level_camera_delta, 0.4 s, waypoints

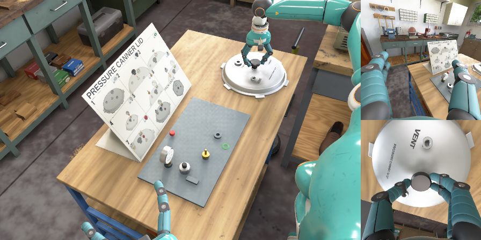R 252 787 998, 1 100 0, -100 1 2, 38, tips 0 -29 146, 12 26 146, -12 27 147. L -138 527 251, -56 7 83, 83 -2 56, 126, tips 0 75 145, 12 -74 147, -12 -74 147. Base. Camera 1709, -5 75 66, 100 7 0

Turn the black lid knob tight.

R500500502500421500509t500495500i500505500m500505500 L500500500500500500500 B500500500
